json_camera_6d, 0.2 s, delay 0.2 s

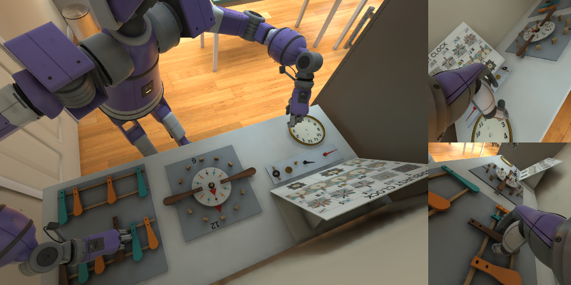R -327 330 684, -3 48 88, 94 -28 18, 30, tips 15 24 125, 24 69 126, 7 70 125, -10 40 66. L 296 -91 817, -3 47 88, 8 -88 47, 21, tips 17 -21 107, 17 -72 108, 6 -43 74, -10 -40 66. Base. Camera 785, 3 -48 -88
{"right": {"position": [-0.327, 0.330, 0.684], "rotation": [-0.331, -0.834, 0.441, 0.943, -0.277, 0.184], "gripper": 0.030, "thumb": [0.015, 0.024, 0.125], "index": [0.024, 0.069, 0.126], "middle": [0.007, 0.070, 0.125], "ring": [-0.010, 0.040, 0.066]}, "left": {"position": [0.296, -0.091, 0.817], "rotation": [-0.996, -0.084, 0.015, 0.081, -0.876, 0.475], "gripper": 0.021, "thumb": [0.017, -0.021, 0.107], "index": [0.017, -0.072, 0.108], "middle": [0.006, -0.043, 0.074], "ring": [-0.010, -0.040, 0.066]}, "base": [0.000, 0.000, 0.000]}

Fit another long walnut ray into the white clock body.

{"right": {"position": [-0.327, 0.330, 0.684], "rotation": [-0.332, -0.834, 0.441, 0.943, -0.277, 0.184], "gripper": 0.004, "thumb": [0.015, 0.033, 0.125], "index": [0.024, 0.060, 0.126], "middle": [0.007, 0.061, 0.125], "ring": [-0.010, 0.040, 0.066]}, "left": {"position": [0.296, -0.091, 0.817], "rotation": [-0.996, -0.084, 0.015, 0.081, -0.876, 0.475], "gripper": 0.022, "thumb": [0.017, -0.021, 0.107], "index": [0.017, -0.072, 0.108], "middle": [0.006, -0.043, 0.073], "ring": [-0.010, -0.040, 0.066]}, "base": [0.000, 0.000, 0.000]}
